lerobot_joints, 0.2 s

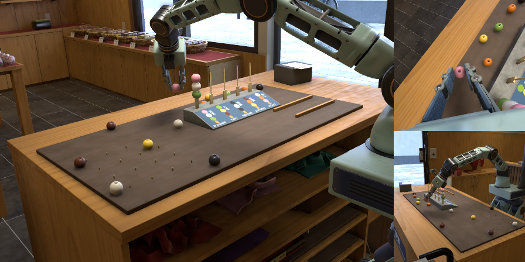R joints -25 56 -24 54 -12 52 63, 788 50 115, 43 -39 -81, -67 -74 0, 28. Torso joints 300. Base. Camera -357 874 468, 73 -58 -35, -63 -77 -5
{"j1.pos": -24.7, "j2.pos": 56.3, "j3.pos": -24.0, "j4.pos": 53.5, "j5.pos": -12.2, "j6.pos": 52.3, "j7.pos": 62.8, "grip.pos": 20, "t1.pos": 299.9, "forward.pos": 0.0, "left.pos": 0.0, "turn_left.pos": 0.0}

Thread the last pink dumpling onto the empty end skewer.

{"j1.pos": -24.8, "j2.pos": 56.2, "j3.pos": -24.1, "j4.pos": 53.6, "j5.pos": -12.3, "j6.pos": 52.3, "j7.pos": 62.9, "grip.pos": 16, "t1.pos": 299.9, "forward.pos": 0.2, "left.pos": -7.1, "turn_left.pos": 0.0}
